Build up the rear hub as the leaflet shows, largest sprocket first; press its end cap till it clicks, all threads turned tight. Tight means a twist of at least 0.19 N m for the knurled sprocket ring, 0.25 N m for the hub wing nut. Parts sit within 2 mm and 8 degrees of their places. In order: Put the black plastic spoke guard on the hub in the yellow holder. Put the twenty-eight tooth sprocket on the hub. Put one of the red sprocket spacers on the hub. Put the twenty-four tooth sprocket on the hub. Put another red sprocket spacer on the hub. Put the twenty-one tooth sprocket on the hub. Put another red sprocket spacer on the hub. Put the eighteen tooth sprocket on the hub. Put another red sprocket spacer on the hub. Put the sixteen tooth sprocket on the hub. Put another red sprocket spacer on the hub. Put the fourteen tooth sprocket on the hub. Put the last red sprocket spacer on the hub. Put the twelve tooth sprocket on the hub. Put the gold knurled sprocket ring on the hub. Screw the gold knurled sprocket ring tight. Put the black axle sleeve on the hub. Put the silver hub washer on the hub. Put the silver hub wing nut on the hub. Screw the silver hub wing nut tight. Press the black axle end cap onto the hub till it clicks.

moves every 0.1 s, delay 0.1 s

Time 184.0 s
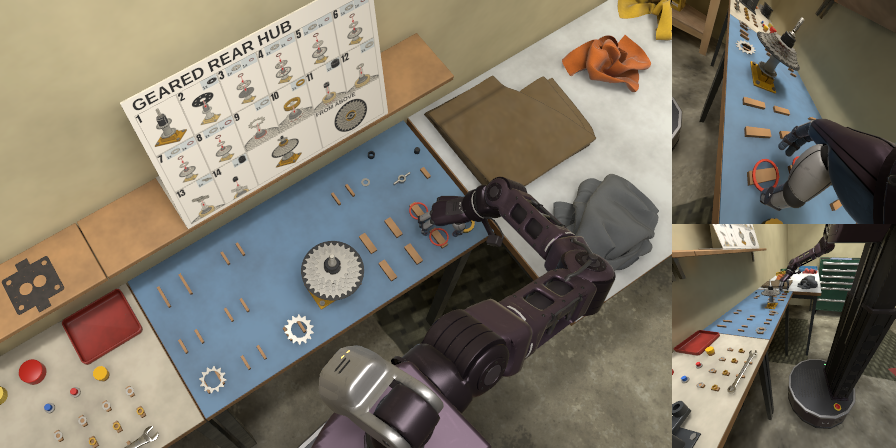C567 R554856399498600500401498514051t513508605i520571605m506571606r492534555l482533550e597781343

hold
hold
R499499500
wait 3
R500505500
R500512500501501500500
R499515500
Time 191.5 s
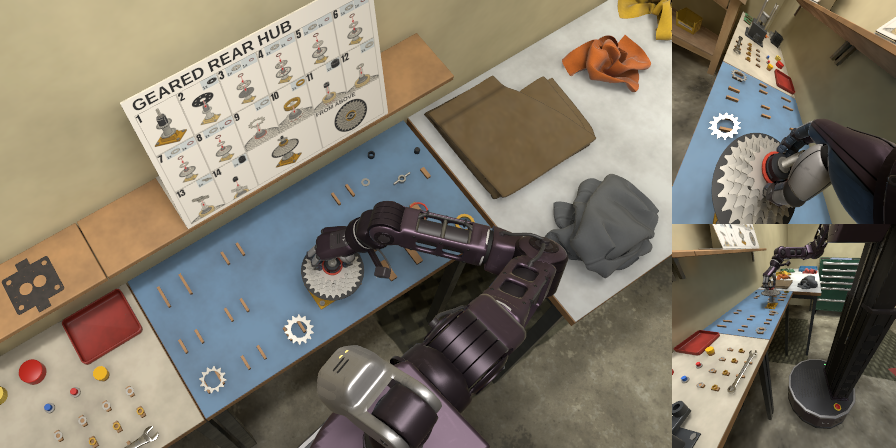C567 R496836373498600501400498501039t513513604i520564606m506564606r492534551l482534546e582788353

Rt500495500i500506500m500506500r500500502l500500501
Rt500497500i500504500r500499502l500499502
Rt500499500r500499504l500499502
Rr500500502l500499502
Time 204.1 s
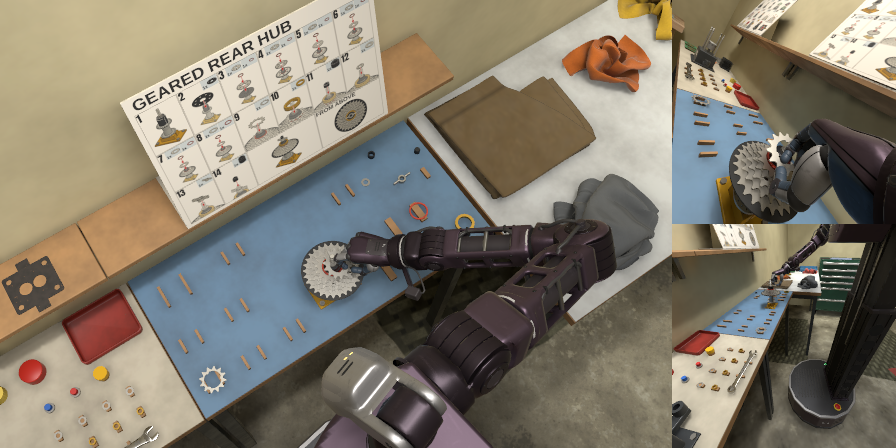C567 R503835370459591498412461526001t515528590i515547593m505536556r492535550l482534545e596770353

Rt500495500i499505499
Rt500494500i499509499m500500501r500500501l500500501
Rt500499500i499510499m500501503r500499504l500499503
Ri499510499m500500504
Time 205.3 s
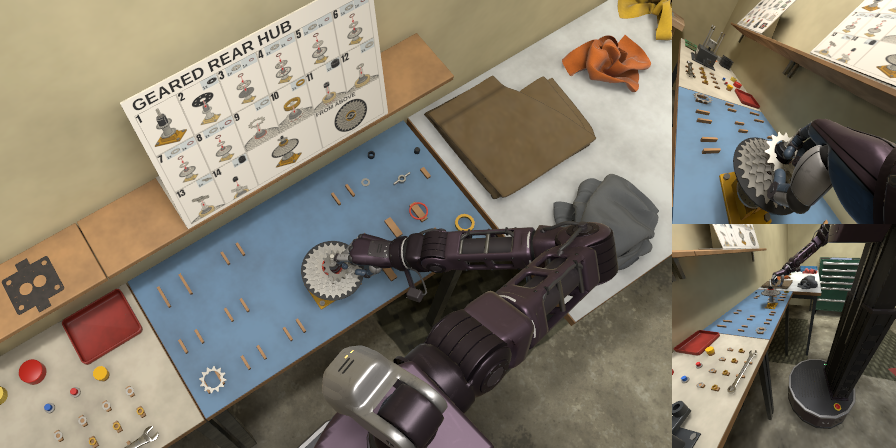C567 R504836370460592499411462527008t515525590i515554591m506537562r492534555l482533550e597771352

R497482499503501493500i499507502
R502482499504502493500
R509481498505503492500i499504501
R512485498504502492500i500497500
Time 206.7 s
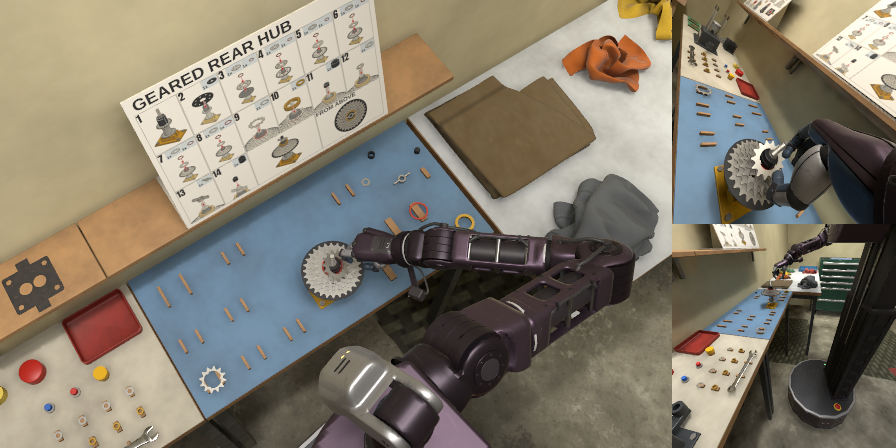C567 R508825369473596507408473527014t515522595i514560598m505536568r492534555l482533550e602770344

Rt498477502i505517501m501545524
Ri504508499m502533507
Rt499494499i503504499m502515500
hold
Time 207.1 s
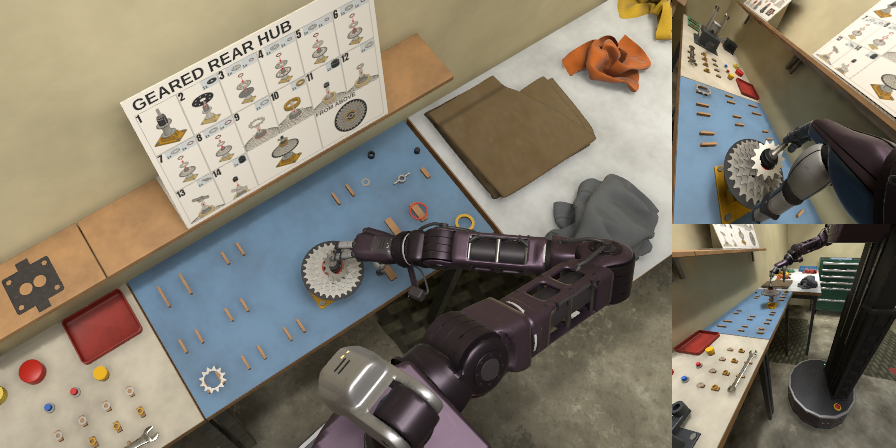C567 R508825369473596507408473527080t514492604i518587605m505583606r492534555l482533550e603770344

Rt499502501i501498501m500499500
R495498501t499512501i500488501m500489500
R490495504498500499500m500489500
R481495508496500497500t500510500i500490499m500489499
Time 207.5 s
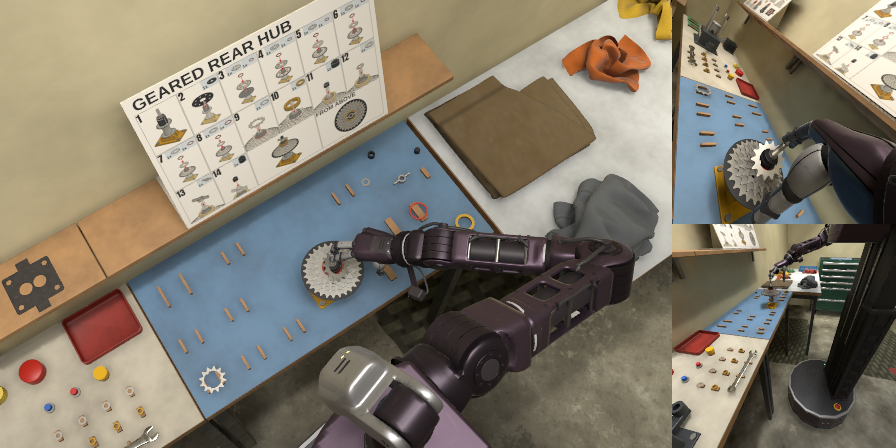C567 R508825369473596507408473527079t512493604i520584606m505585606r492534555l482533550e602770345

R474496511494500496500t500506499i500491499m500489500
R477502509494499497500t500505499i500490500m500489500
R487509505495499497500t500509500i500494500m500495500
R495513501496499498500t500504500i500496500m500496500
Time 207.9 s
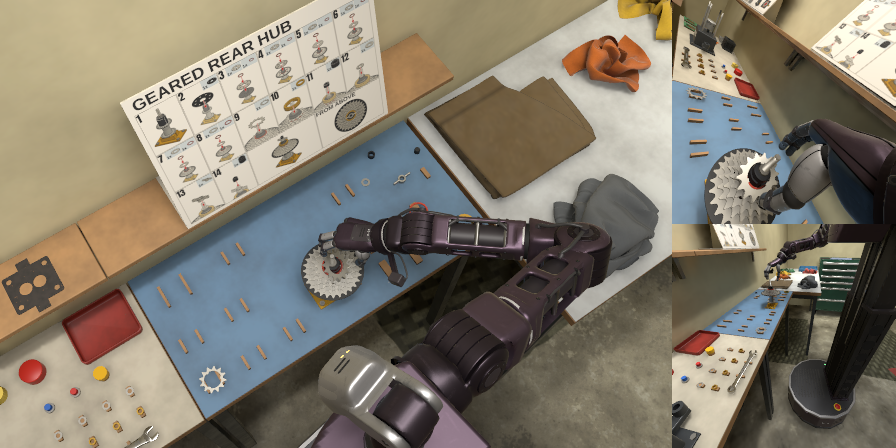C567 R499824373478597500406479528052t512505605i520570605m505570605r492534555l482533550e595773353

R498513499t500503500
R499511498500500500500t500499500i500499500m500499500
R499508500t501508499i500496500m500496499r500500499
R499507499t500500499i500499500m500499500r500500501
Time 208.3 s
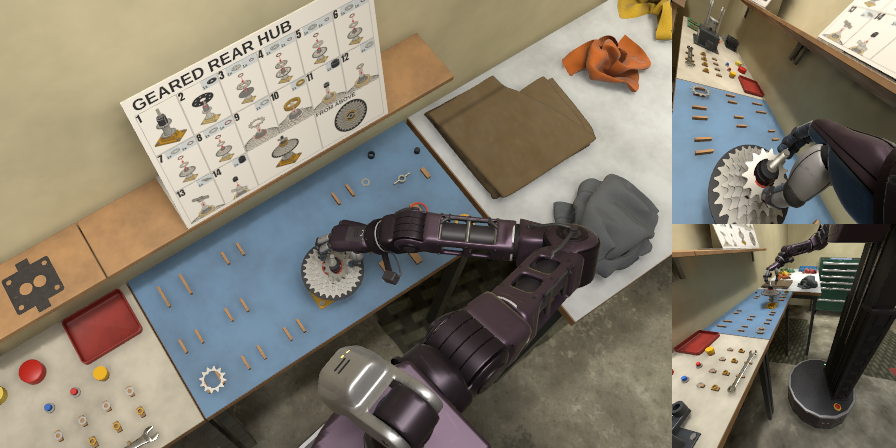C567 R498829373479598496406481528044t512509605i520566605m505566605r492534555l482533550e592777353

R499506499t500509499i499496500m500496499r500500499l500500499
R500506499t500499500i500502500m500502500r500500501l500500501
R499507499i500503500
R498508499t500498501m500502501l500500501
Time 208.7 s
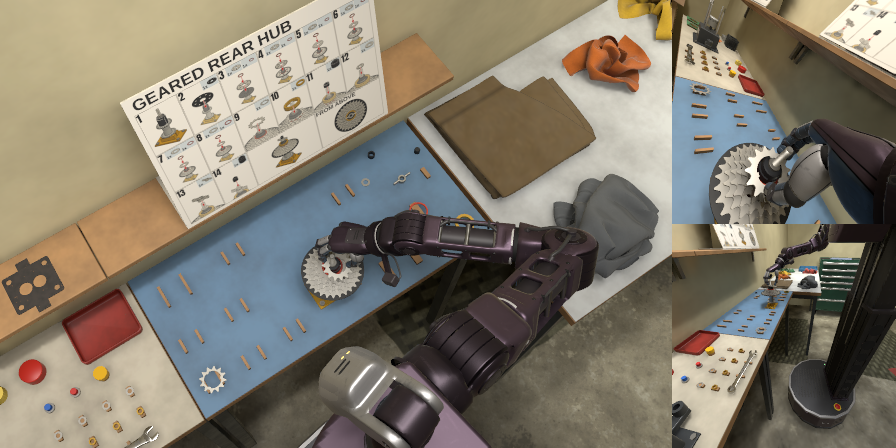C567 R498831373478598497406480528037t513514604i520564605m505564605r492534555l482533550e592778353

R496508499i500503501
R495508499t500498501
R494508499i501505502m500499500
R494505499i501503501
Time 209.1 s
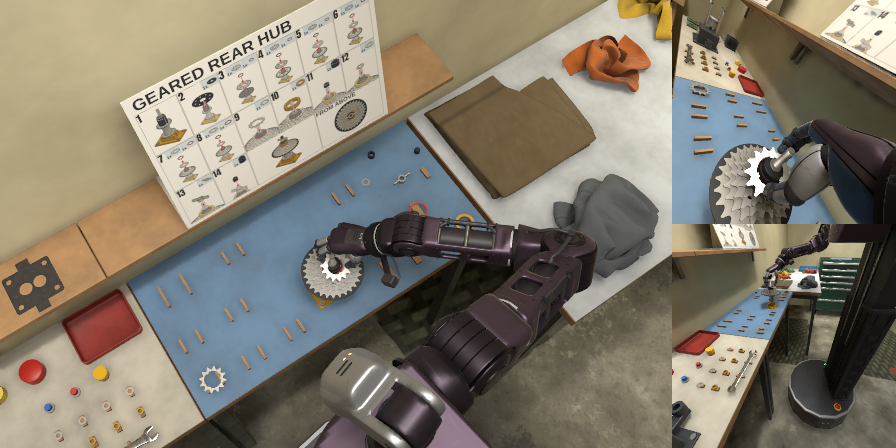C567 R497832373478598497406480528041t512513605i520565605m505568606r492534556l482533551e591779352

R495505498t501500500
R494506498
R494505499t502502499i501505500
R496500499501500496500i500500499
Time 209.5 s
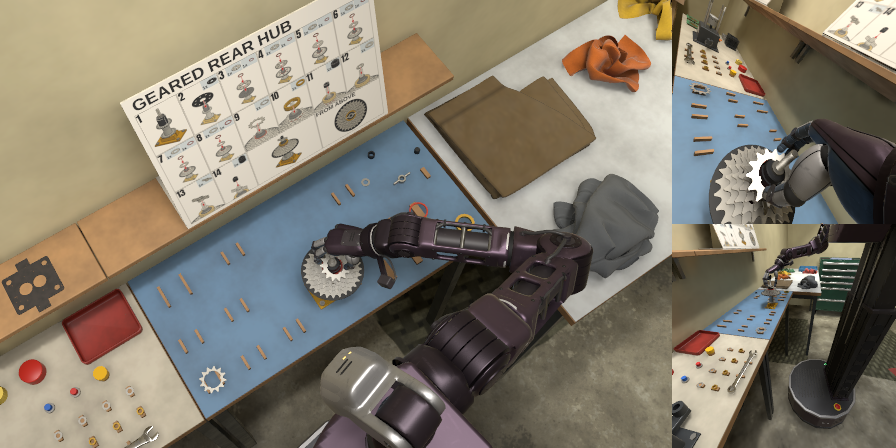C567 R496833373479598497406481528043t512511605i520567606m505566606r492534556l482533551e590782352

R499498499502500490500t500501500i500498500
R500499499503500488500i499498500
R500502500503500489500
R500503500503496493500
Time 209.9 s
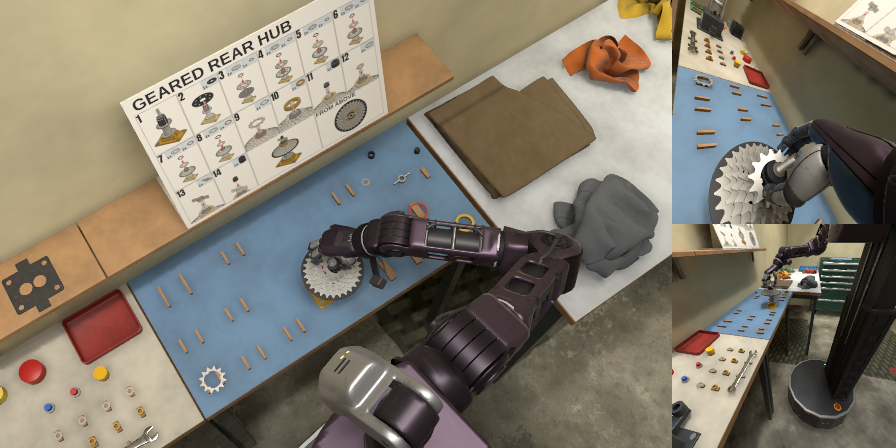C567 R495833373490599499404491528041t513512605i520567606m505566606r492534556l482533551e587784353

R499501500502490497500
R500500499501486499500
R500500499500485500500
R499500499499485500500
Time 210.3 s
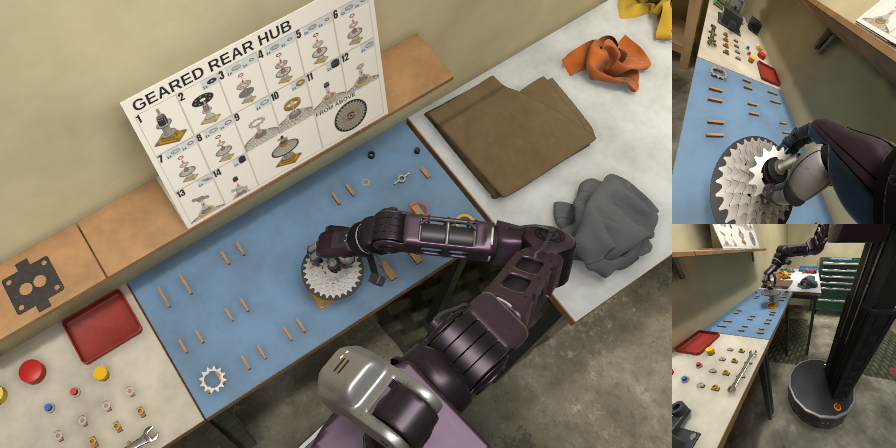C567 R496834373496600501401496516041t513513605i520566606m505566606r492534556l482533551e585782356

R499500500500485500500
R499500500500485500500
R499500499500485500500
R499499499500485500500
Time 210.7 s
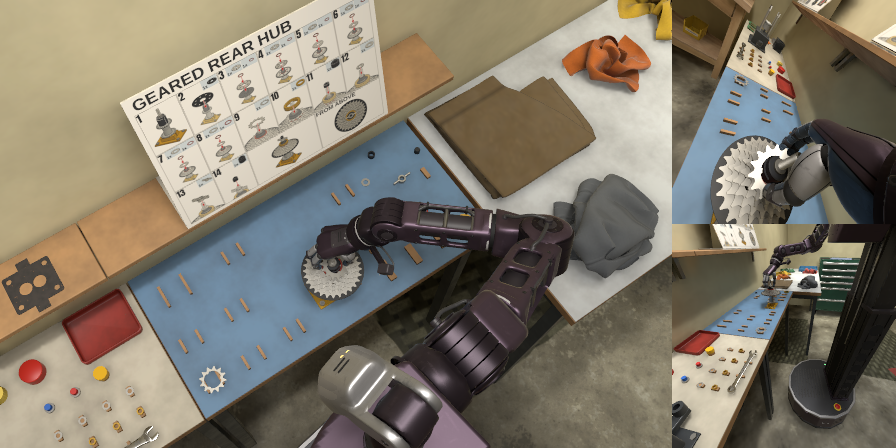C567 R496834373496600500400496494041t513513605i520566606m505566606r492534556l482533551e583780359

R499499499500485500500
R499500499500485500500
R499500499500485500500
R499500499500485500500
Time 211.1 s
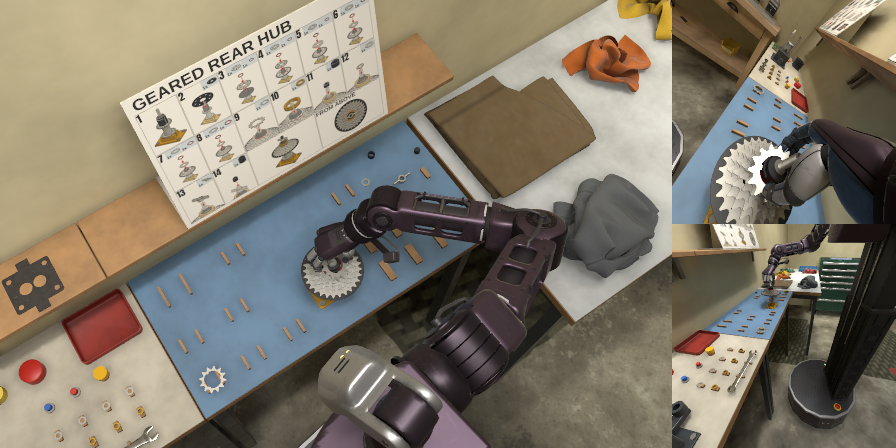C567 R496834373496600499404496473041t513513605i520566606m505566606r492534556l482533551e581780361

R500500500500485500500
R500500500500485500500
R499500499500485500500
R499500499500484499500
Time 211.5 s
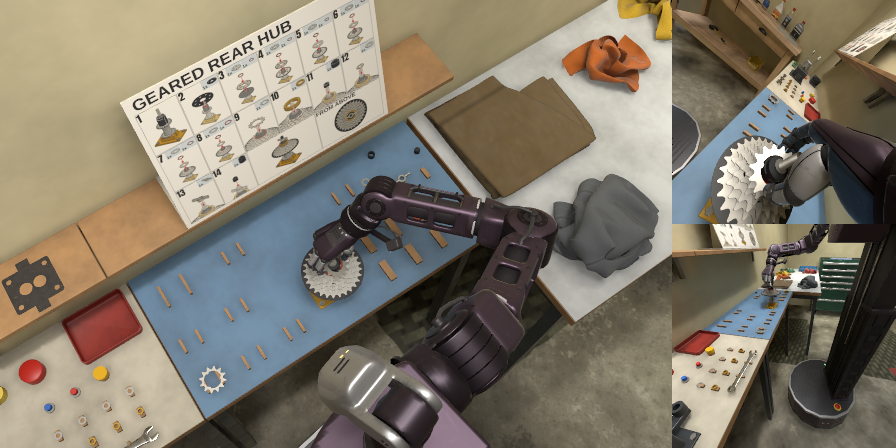C567 R496834373496600498412496452041t513513605i520566606m505566606r492534556l482533551e577781363

R499499499500482499500
R499499499500481500500
R499500499500480500500e486495510
R500500499500480500500e485489514
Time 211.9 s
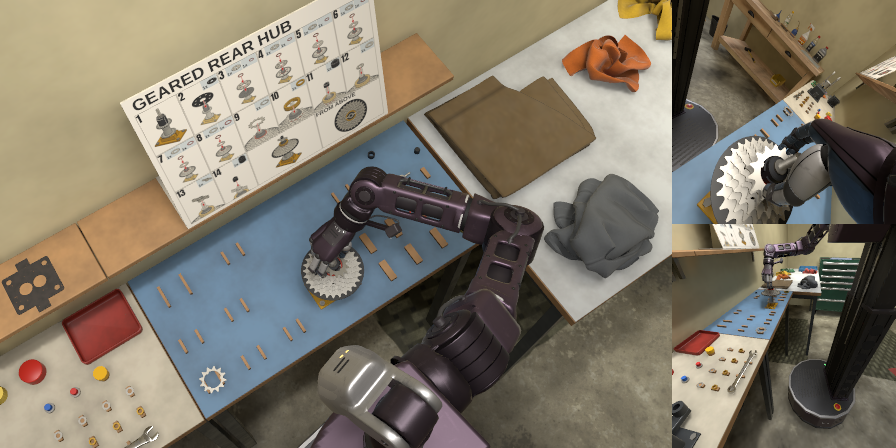C567 R496834373497600498427496432041t513513605i520566606m505566606r492534556l482533550e571783365

R500499500500481499500e485488514
R500499500500481499500e484490512
R499500499500481500500e483490511
R499498499500486500500
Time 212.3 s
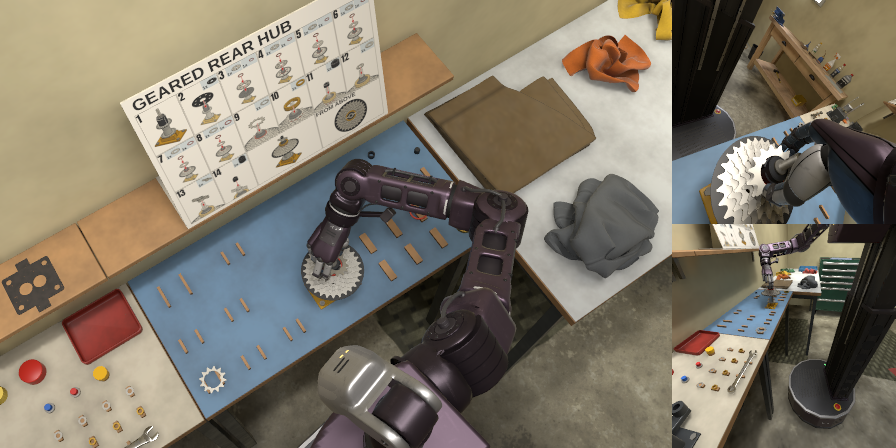C567 R496834373498600497450496414041t513513605i520566606m505566606r492534556l482533551e565779370

R500496499e496492505
R500496499e501493503
R500497499
hold
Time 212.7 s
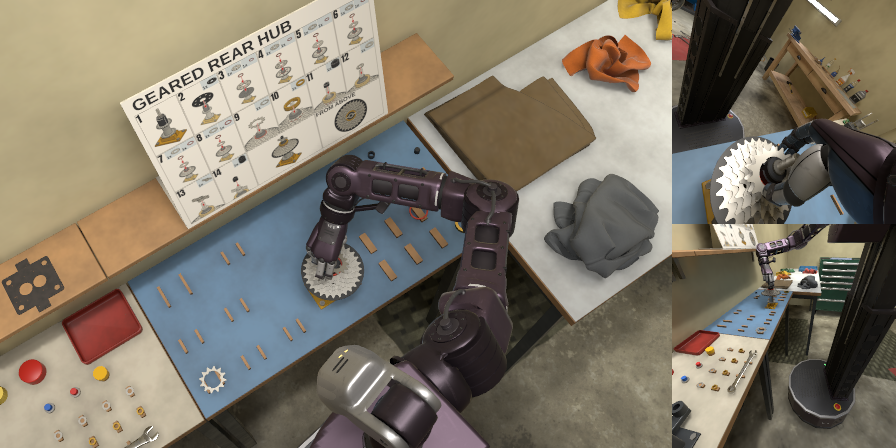C567 R496833373499600496461496408041t513513605i520566606m505566606r492534556l482533551e562775373

hold
hold
R500498499499507501500
R500497499498514501500e513494499
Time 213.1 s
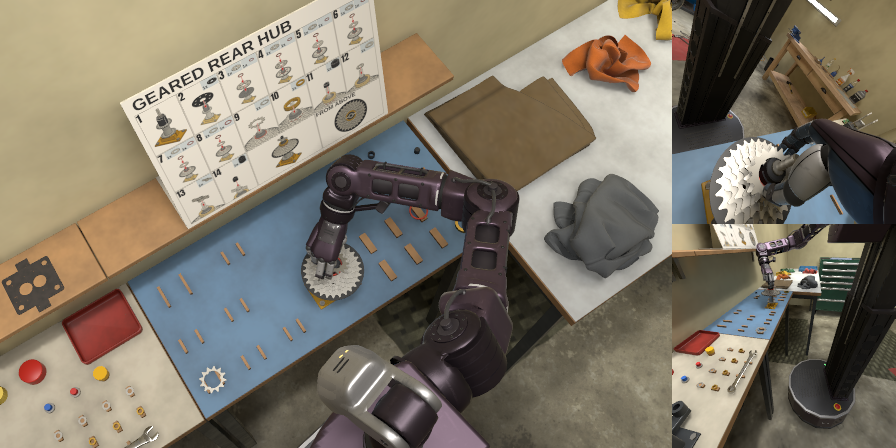C567 R496832373498600496460496408041t513513605i520566606m505566606r492534556l482533550e562775373

R501496499497517501500
R500496500497518502500
R500496499498518502500
R500497499498518502500
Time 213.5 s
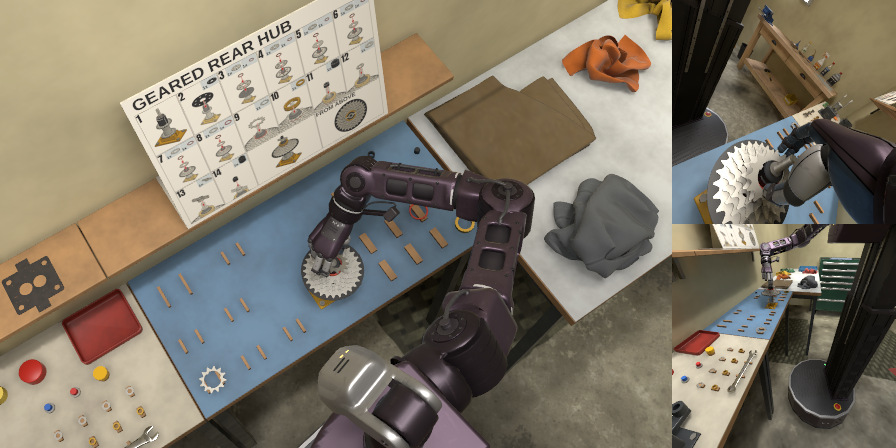C567 R496831373495600493439492422041t513513605i520566606m505566606r492534556l482533550e568773372

R500497499497517502500
R500496500497518502500
R501497500497518501500
R502498500497518501500
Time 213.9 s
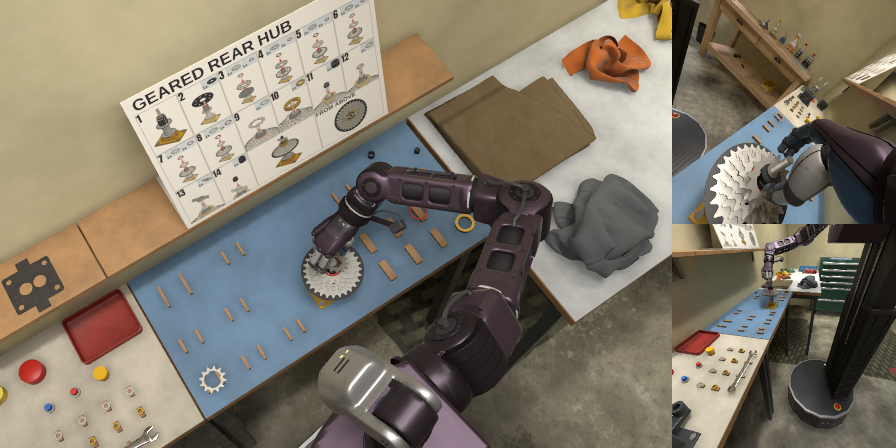C567 R496830373491599491421487440041t513513605i520566606m505566606r492534556l482533551e574771370

R502498500498517502500
R502499500498517502500
R503500500497517502500
R503500500497518502500
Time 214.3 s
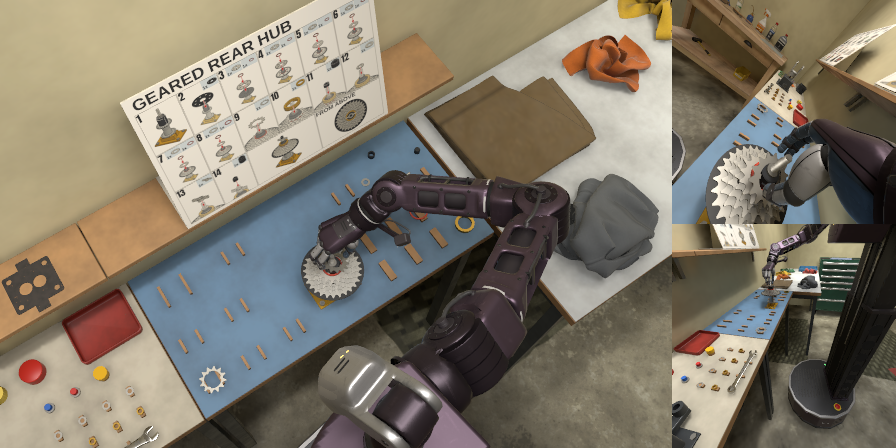C567 R497829373486599490409483463041t513513605i520566606m505566606r492534556l482533550e580768368

R503500500497518502500
R503500500498516501500
R501502500499510501500
R499505499
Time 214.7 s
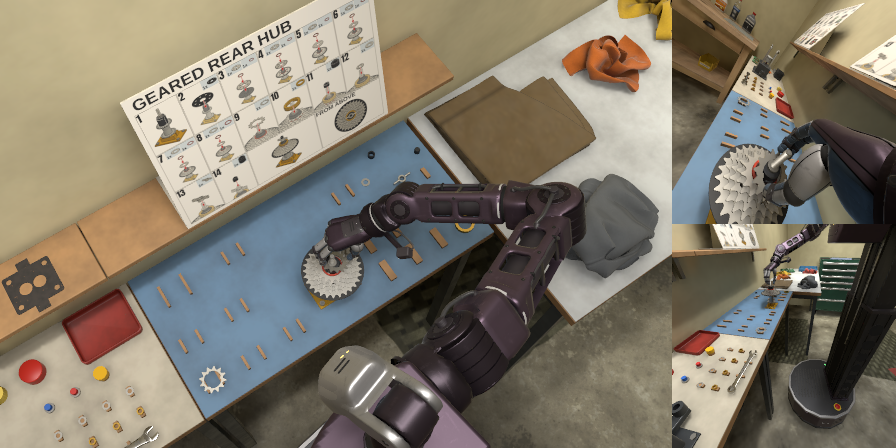C567 R498829374482598491403480486041t513513605i520566606m505566606r492534556l482533550e585764366

R499507499
R499507499
R499505499
R499505499500500499500
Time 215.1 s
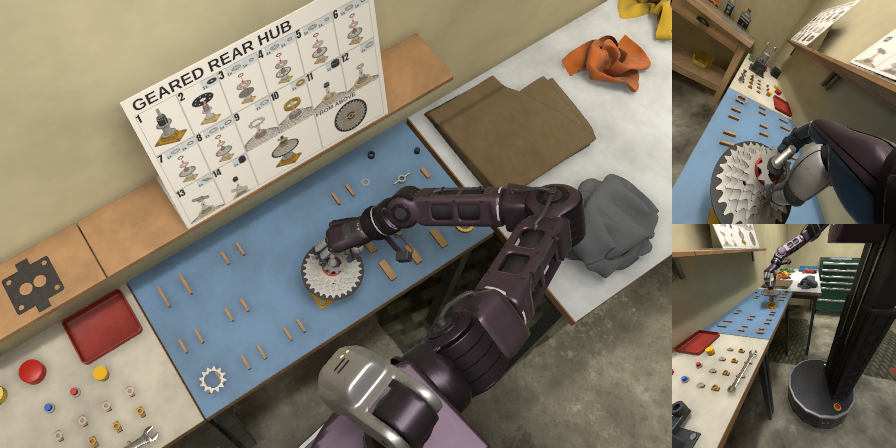C567 R498832374481598491403480488041t513513605i520566605m505566606r492534556l482533551e585765365

R497505498i500499500
R496505497
R495505497
R494505496i501500500
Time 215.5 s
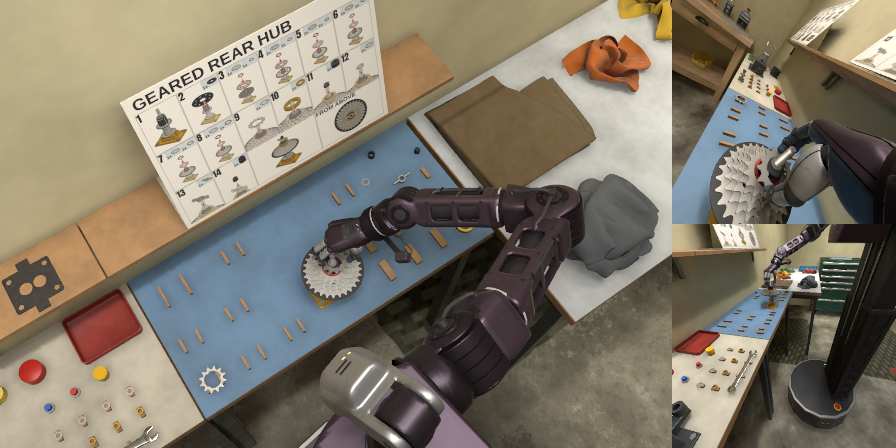C567 R497832374481598491403480488041t512511605i520565605m505566606r492534556l482533551e585765366

R494505496t500502499i501501500
R495504497t500503499
R496501498t500501500i500501500
R496501498t500503500m500501500
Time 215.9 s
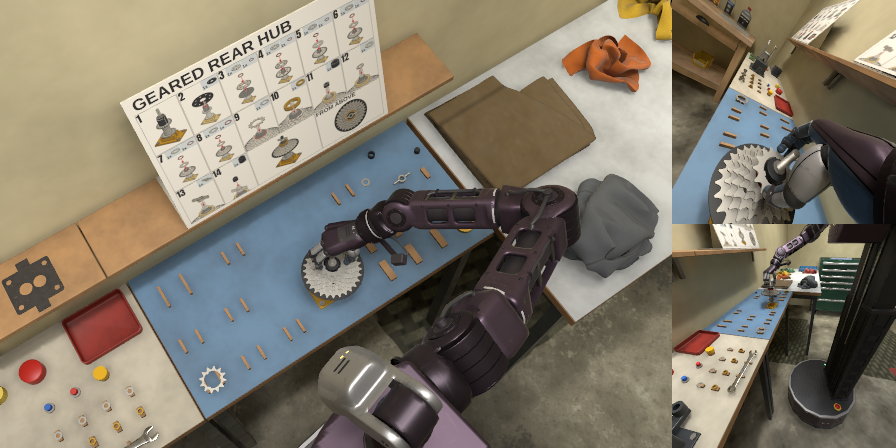C567 R496833373482598491403480488042t512511604i520565605m505565605r492534556l482533551e584767366

R496500498503500495500
R497500498505500490500m500502500
R498501499506500489500t500505500e494497505
R499503499506499492500
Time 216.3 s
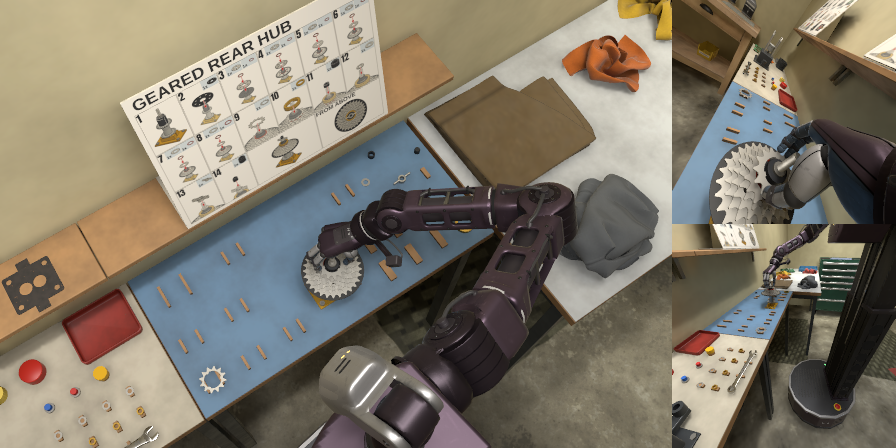C567 R496833372490599495401490487042t512511604i520566605m505566605r492534556l482533551e582766367

R499503500504493495500t500504500
R500502500502488498500t500504500m500499500
R499502500500484500500
R499503500500484500500
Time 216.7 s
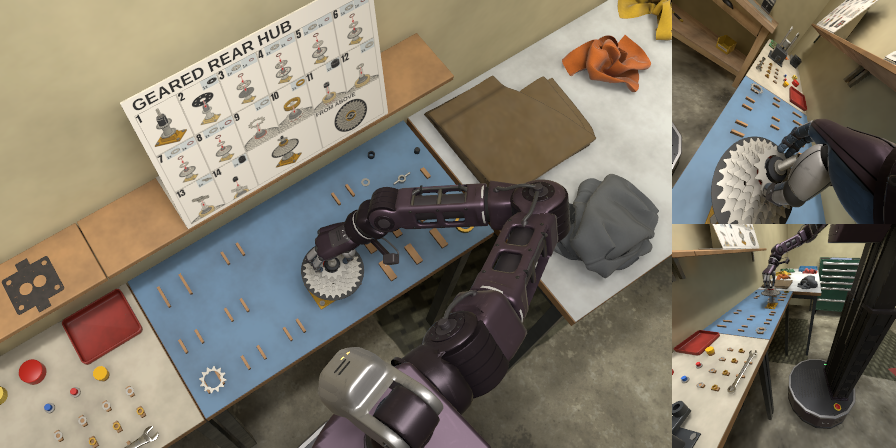C567 R496833373496600499403496476040t513514604i520566605m505566605r492534556l482533551e580766368

R499503500500483500500
R499502499500483500500
R499502499499483500500m500500501
R498502500500484500500t498502500i499499500m500500501
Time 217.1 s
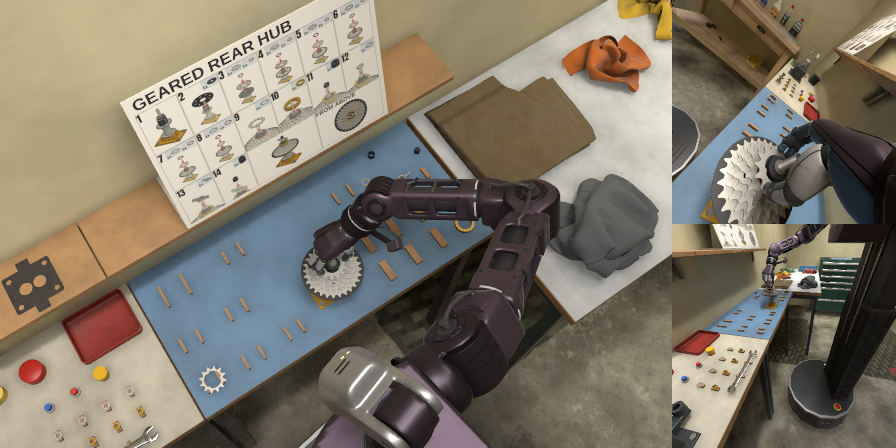C567 R496833373497600498412497454040t514514604i520566605m505566605r492534556l482533551e577768370

R498502500500484500500
R498502500500483500500t497502500
R498503500500483500500t496502500
R498503500500483501500i501500500
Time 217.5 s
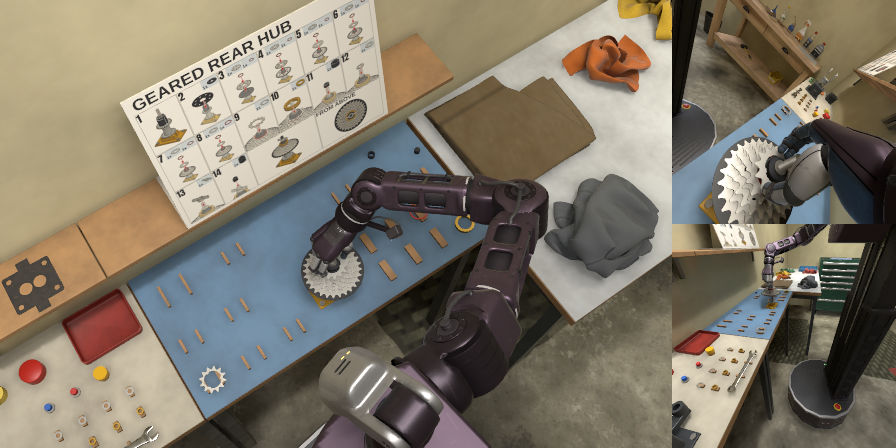C567 R496833373498600498425497434039t514513605i519565605m505565605r492534556l482533551e573770371

R498503500499483501500t496501500e486502505
R499502499499483500500m500501500
R499500499500483500500t499500500
R499499499500485500500t502499500
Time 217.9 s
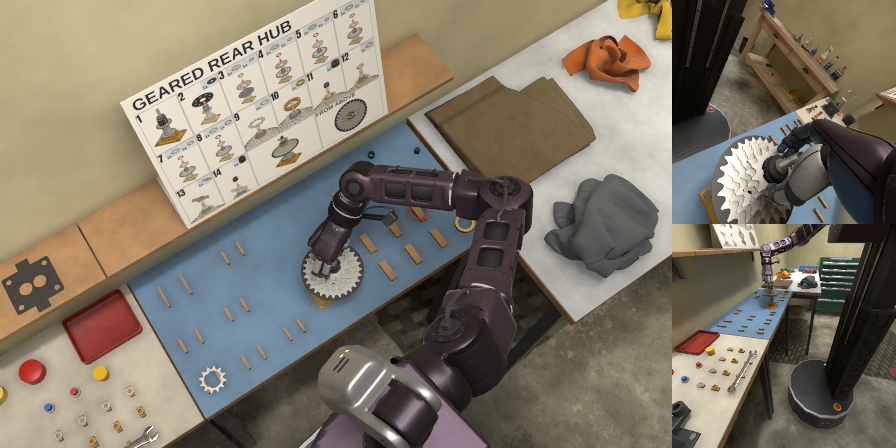C567 R496834373498600497442496418039t510514605i520565605m505566606r492534556l482533551e567772373

R499497499500490500500
R500495499t502499500
R500496499
hold
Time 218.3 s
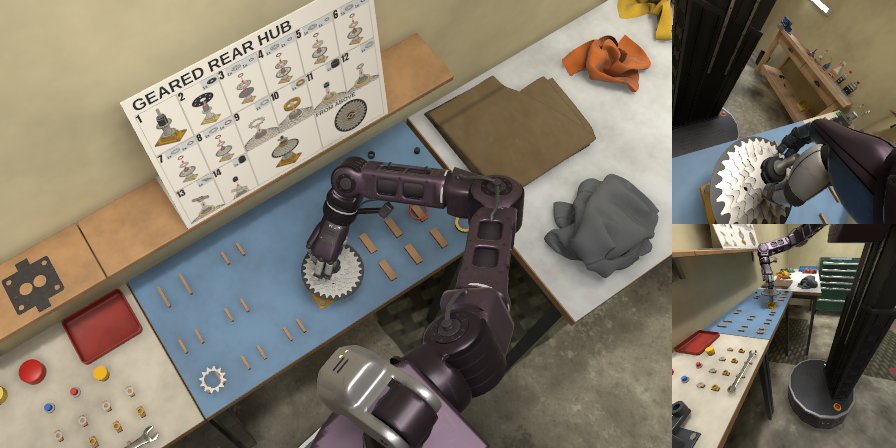C567 R496833373498600496453496412040t512513605i520565605m505566605r492534556l482533551e564772374

hold
hold
R501494497500504500500t500494500i500506500m500505500
R503488495500507500500
R508485493501509500500
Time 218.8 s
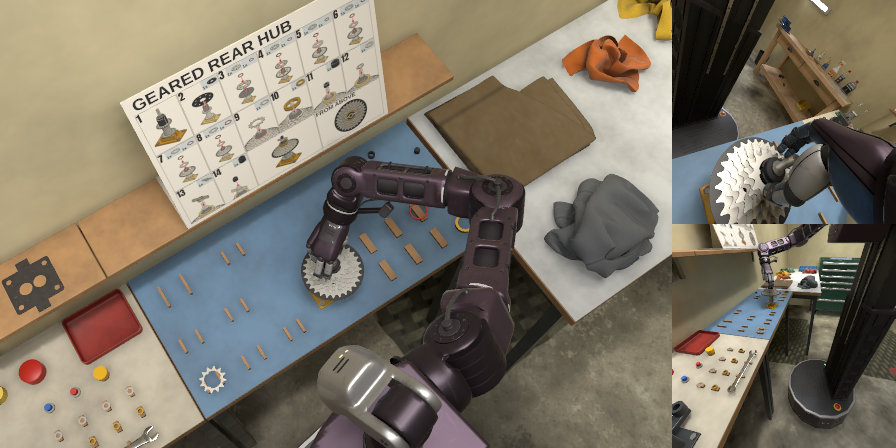C567 R496832373498600496451496413042t513512605i520567605m505567606r492534556l482533550e565772374

R513487492501510500500
R520491494500512500500
R525495498499513500500
R532502507500514500500
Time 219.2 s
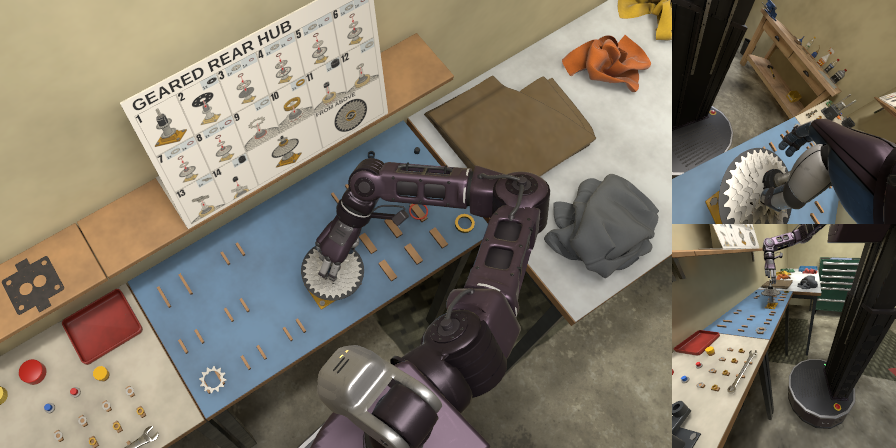C567 R501827370498600498439497421051t513507605i520571605m505571605r492534556l482533551e574766372

R537508517500515500500
R540514527500517499500
R539519533500518499500
R536522537500519499500
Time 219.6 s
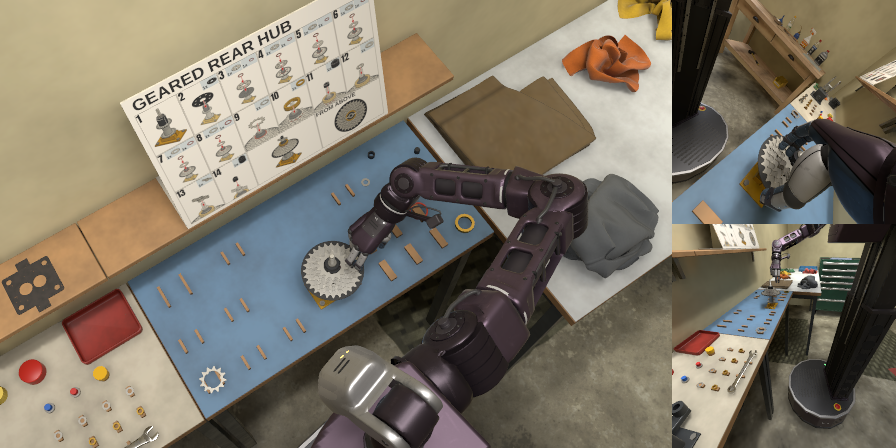C567 R516830377498600498423497437051t513507605i520571605m505571605r492534556l482533551e586759367

R533523539500519500500
R530525540501518500500
R528526541501518499500e493512502
R525527541501518499500
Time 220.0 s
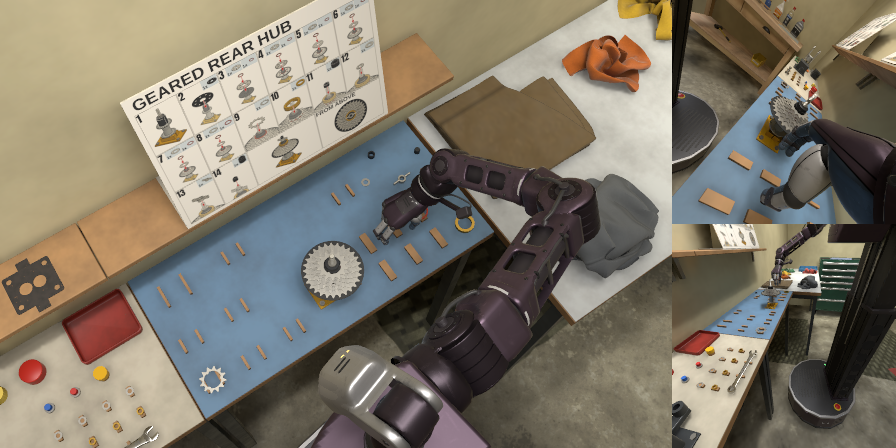C567 R531839393497600498409496460051t513507605i520571605m505571605r492534556l482533551e588759365

R522527540501519499500
R518524532501519499500
R513520524501518499500
R507516516501512500500
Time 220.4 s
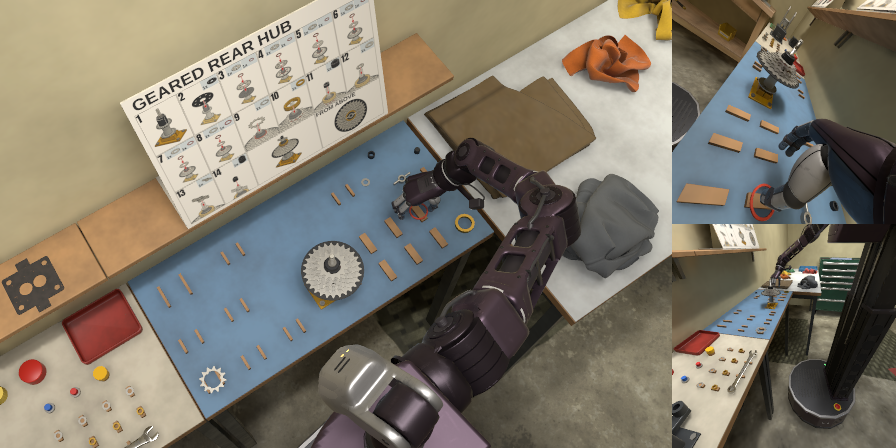C567 R541850409498600499401497486051t513507605i520571605m505571605r492534556l482533550e583768366

R503512509500506500500
R501506504
R500502501
R499500499
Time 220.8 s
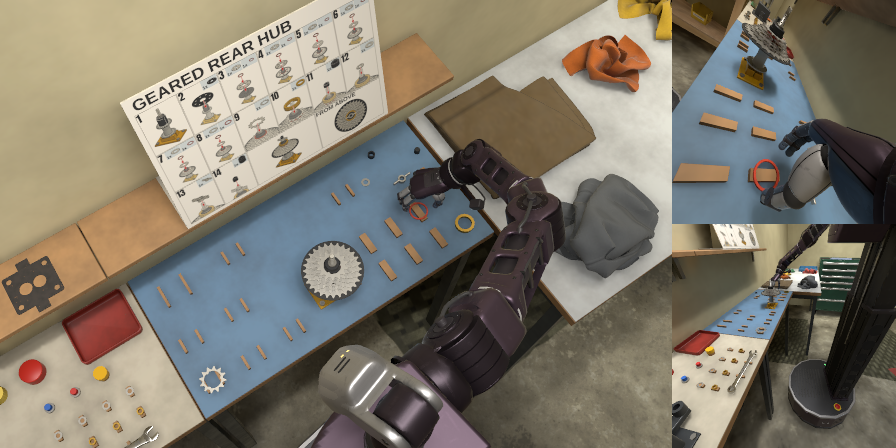C567 R544856414497600499400497498051t513507605i520571605m505571605r492534556l482533551e579773366

hold
R499500499
R499506500
R498511500501500500500
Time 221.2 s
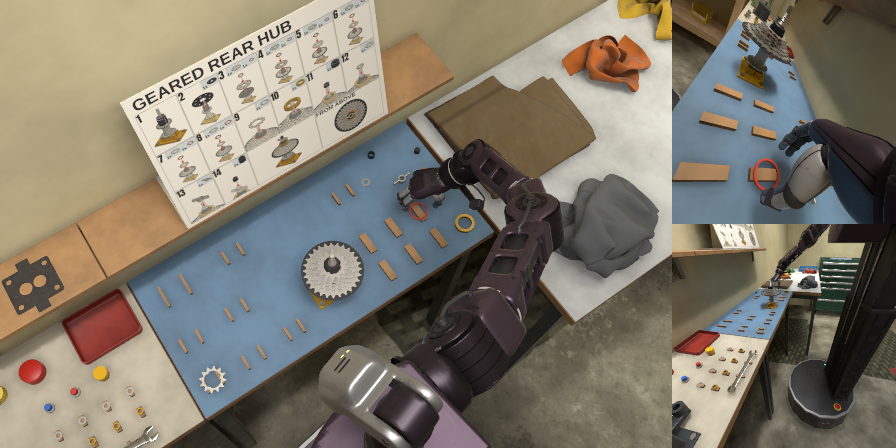C567 R544856414498600499400498497051t513507605i520571605m505571605r492534556l482533551e579773366

R498515499
R499514499
R499510498
R499505499
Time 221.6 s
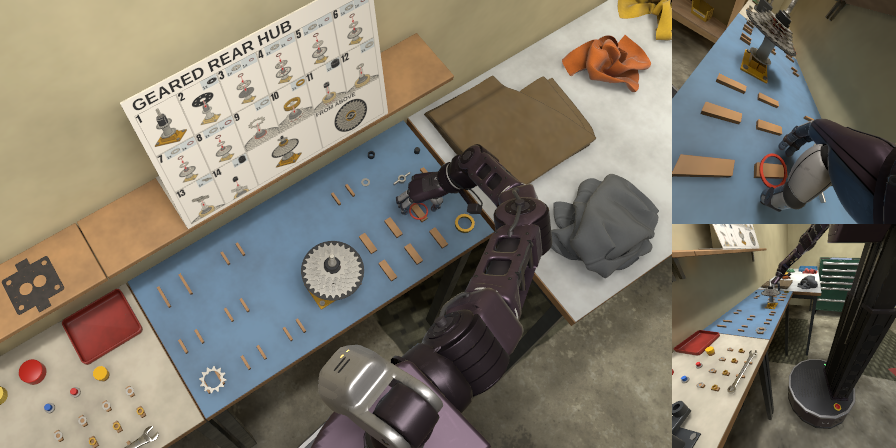C567 R543862415497600500400497497051t513507605i520571605m505571605r492534556l482533551e575778366

R500502499
hold
hold
Rt500511500i500489500m500490500
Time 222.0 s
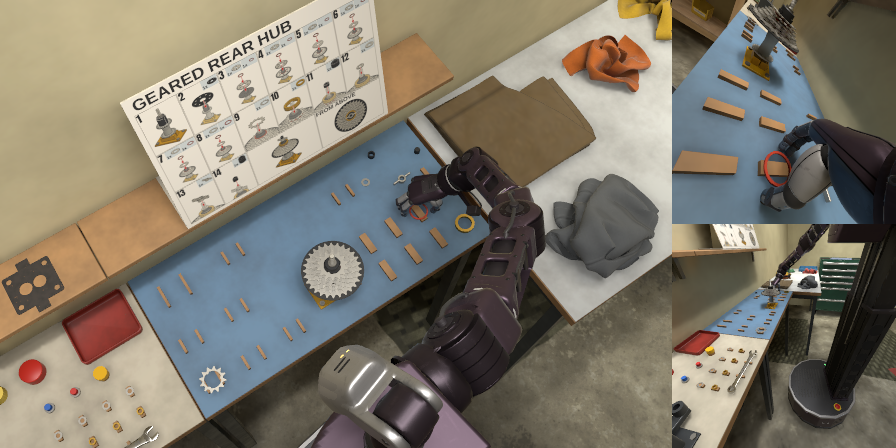C567 R543863414498600500400498497051t513507605i520571605m505571605r492534556l482533551e573780366

Rt500505499i500497500m500497499r500500499l500500499
Rt500504500i500496500m500496500
Rm500499500
Rt500504500i499496500m500496500r500500499
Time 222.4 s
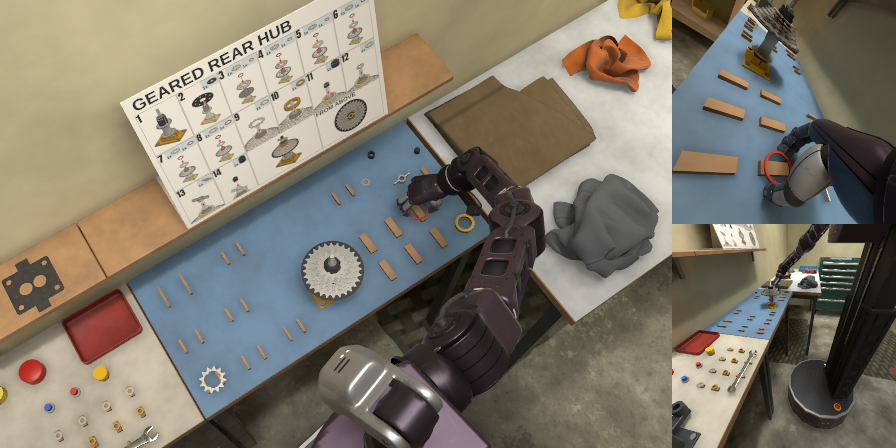C567 R543863414498600500400498497040t513513604i520566605m505566605r492534555l482533550e573780366

Rr500500498l500501498
Rl501500498
Rt500505500r500500498l501500498
Rr500500498l500500498
Rm500497499r500501498
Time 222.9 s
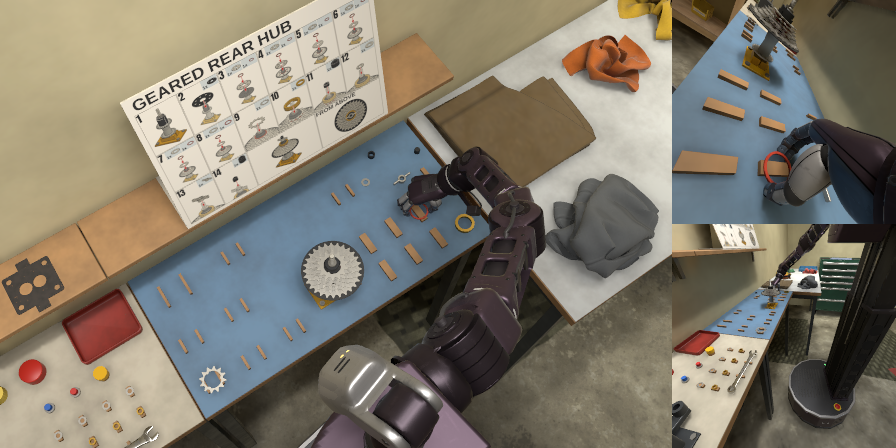C567 R543863414498600500400498497037t512514605i520564605m505564605r492534553l482533547e573780366

Rl500501499
hold
R499498499
R499492498
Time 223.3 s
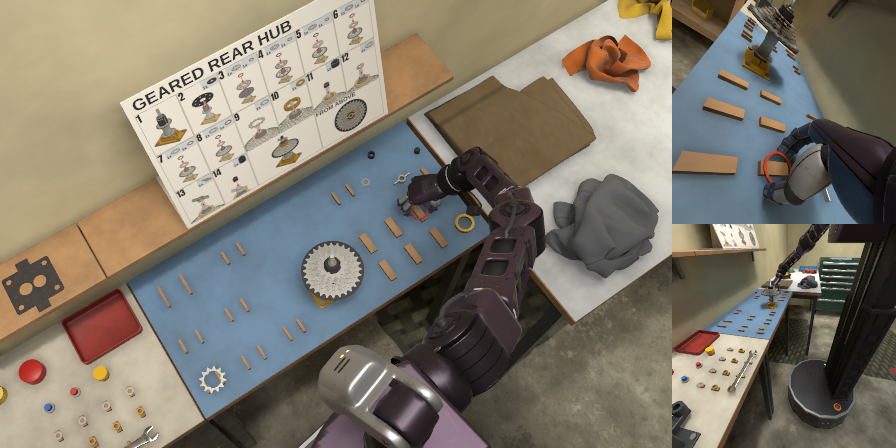C567 R543863414498600500400498497037t512514605i520564605m505564605r492534551l482534546e573780366

R498485497
R492476493499500500500
R485469486498500500500
R478463480498500500500
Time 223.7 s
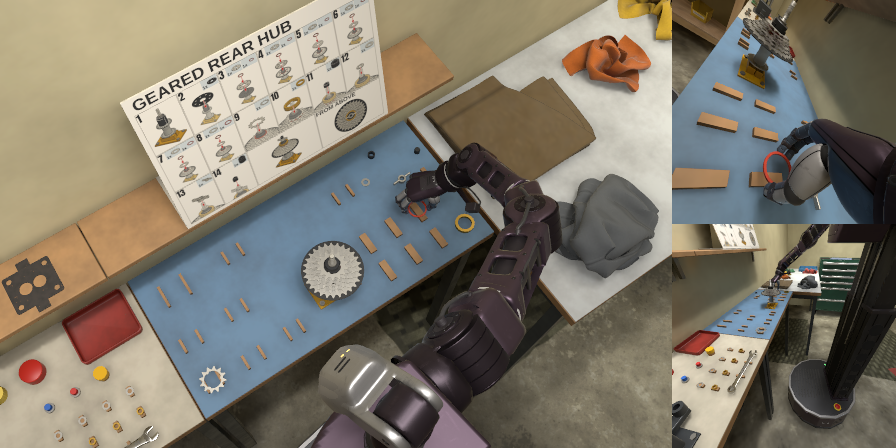C567 R541856413498600499400498498037t512514605i520564605m505564605r492534551l482534546e578774366

R473461475498500500500
R470461473497501500500
R469463472
R467466471497500501500
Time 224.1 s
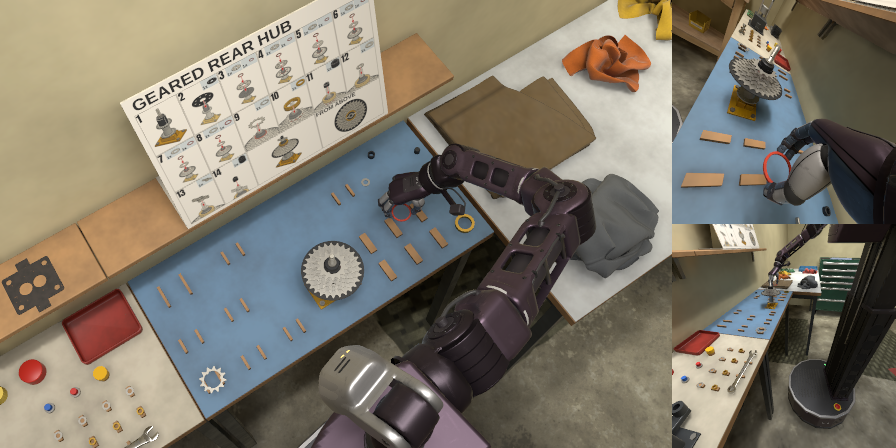C567 R530840403498600496400498499037t512514605i520564605m505564605r492535551l482534546e587761365

R466468470497500501500
R465470470
R463472468498501500500
R463476467497501500500
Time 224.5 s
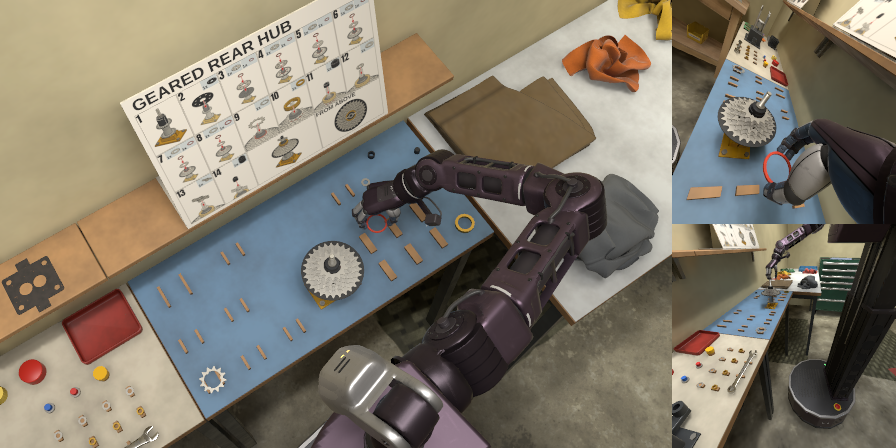C567 R516827391498600494400498499037t512514605i520564605m505564605r492535551l482534546e590754365

R463479467
R464484468497501500500
R467490471
R476498479498500501500
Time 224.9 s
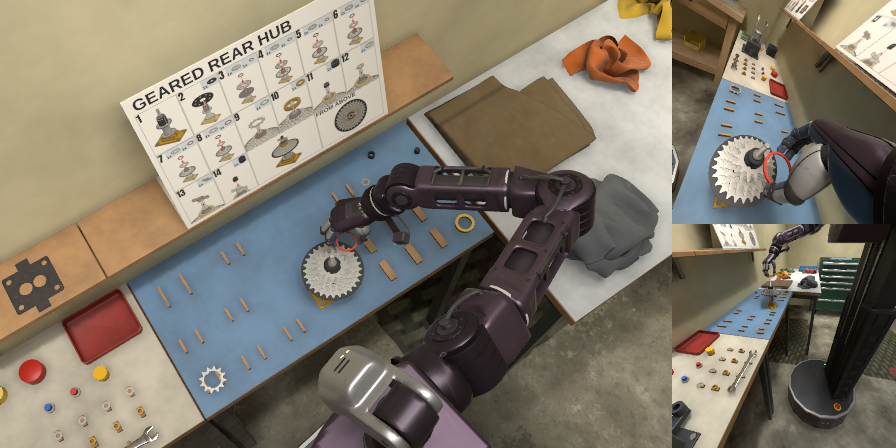C567 R501820377498600491400498500037t512514605i520564605m505564605r492535551l482534546e587756367

R485507487498500501500
R494518493498501500500
R498526497498501500500
R499524499
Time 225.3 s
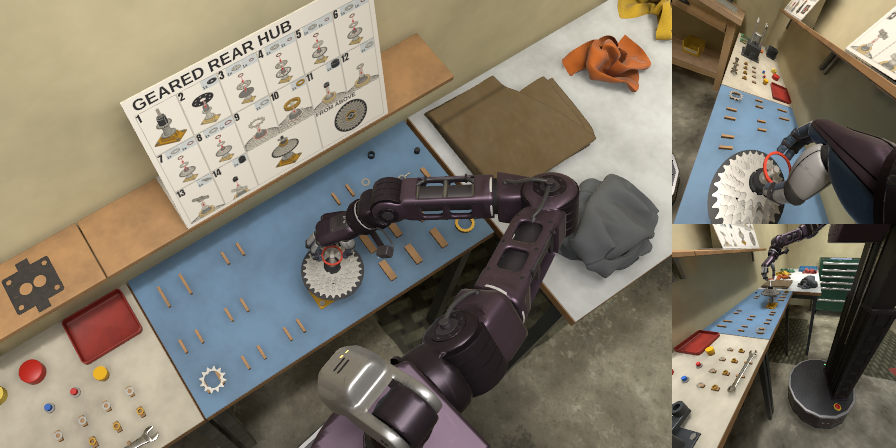C567 R496824373498599488400498501037t512514605i520564605m505564605r492535551l482534546e582761368

R500518499t500505499i500498500m500498500
R499509499
hold
hold
